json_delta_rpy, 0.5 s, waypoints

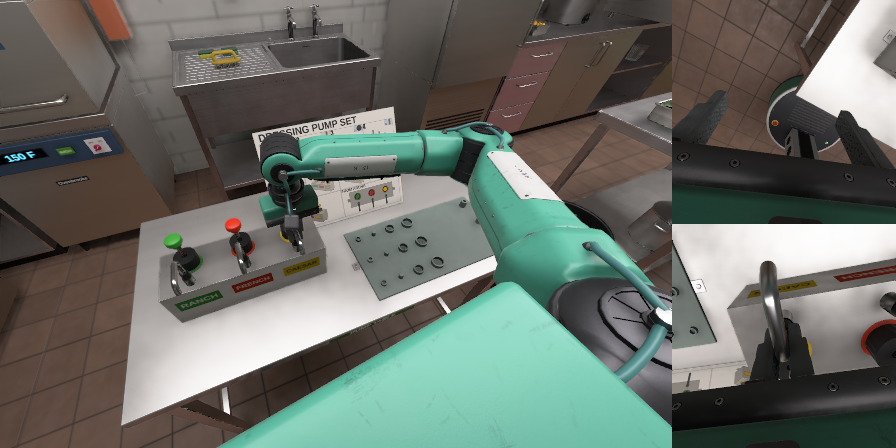R 517 -130 167, 0 0 -100, 8 100 0, 10. L 449 392 276, 0 0 -100, 26 -97 0, 110. Base. Head -27 48. Camera 125 -35 649, 59 -30 -75, -46 -89 0

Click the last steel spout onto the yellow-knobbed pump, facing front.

{"right": {"position": {"x": 0.1, "y": -0.6, "z": 8.7}, "rotation": {"roll": 0.0, "pitch": 0.1, "yaw": 0.0}, "grip": 0.23}, "left": {"position": {"x": -0.1, "y": 0.2, "z": -0.4}}, "base": {"forward": -0.1, "left": 0.2, "turn_left": 0.0}, "head": {"pan": 0.1, "tilt": 0.0}}
